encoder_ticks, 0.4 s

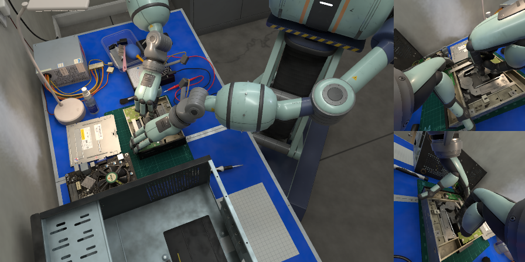R joints 27 93 -56 131 15 -34 76, 449 -370 48, 26 3 -96, 96 10 26, 0, tips 21 44 80, 17 47 124, 6 43 74, -10 40 66. L joints 74 -19 -91 56 61 -48 42, 497 -322 29, -15 -15 -98, -72 69 0, 96, tips 16 35 108, 21 -127 111, 4 -127 112, -13 -127 109. Torso joints 251. Camera 892 -16 855, -47 -21 -85, -41 91 0
2355,3107,1416,3540,2219,1656,2916,0,21,44,80,17,47,124,6,43,74,-10,40,66,2895,1830,1010,2684,2745,1500,2528,96,16,35,108,21,-127,111,4,-127,112,-13,-127,109,251

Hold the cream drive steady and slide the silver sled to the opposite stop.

2361,3068,1428,3531,2248,1627,2877,0,21,44,80,17,47,124,6,43,74,-10,40,66,2891,1831,1007,2684,2740,1505,2531,96,15,31,110,21,-121,114,4,-125,112,-13,-126,108,251
